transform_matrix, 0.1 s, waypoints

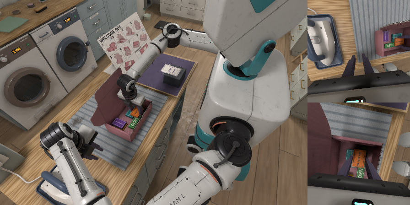R 465 19 37, 0 -14 -99, -100 6 0, 49. L 479 328 142, -1 -21 -98, -7 -98 21, 26. Base. Camera 159 460 791, 25 -56 -79, -92 -38 -2
right matrix: -0.062 -0.998 -0.004 0.465 -0.989 0.062 -0.136 0.019 0.136 -0.004 -0.991 0.037; gripper: 0.049
left matrix: 0.998 -0.065 -0.011 0.479 -0.066 -0.976 -0.205 0.328 0.002 0.206 -0.979 0.142; gripper: 0.026
base: 0.000 0.000 0.000

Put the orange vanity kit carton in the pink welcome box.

right matrix: -0.062 -0.998 -0.005 0.464 -0.989 0.062 -0.136 0.019 0.136 -0.004 -0.991 0.037; gripper: 0.057
left matrix: 0.998 -0.066 -0.012 0.479 -0.067 -0.977 -0.203 0.328 0.001 0.203 -0.979 0.141
